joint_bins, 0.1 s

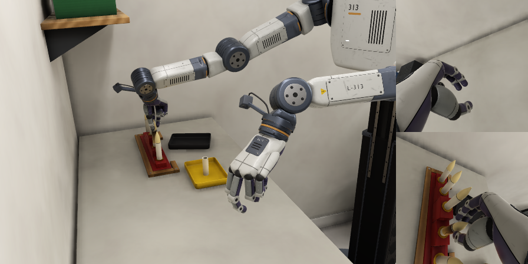R joints 62 22 -4 20 -19 -101 117, 588 -537 145, 0 0 -100, -74 -67 0, 20, tips 14 29 124, 24 64 125, 6 64 125, -10 42 62, -21 39 57. L joints 75 20 -78 53 51 -57 43, 773 159 227, 0 0 -100, -100 -5 0, 30, tips 15 -24 125, 24 -69 125, 6 -69 125, -10 -40 66, -22 -39 59. Torso joints 877. Base. Camera 1228 636 648, -54 -75 -38, -80 60 -5

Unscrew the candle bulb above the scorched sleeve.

128 128 128 127 128 128 128 54 128 128 128 128 128 128 129 129 128 128 128 129 128 128 128 128 128 128 128 128 128 128 79 128 128 128 128 128 128 128 128 128 128 128 128 128 128 128 128 128 128 128
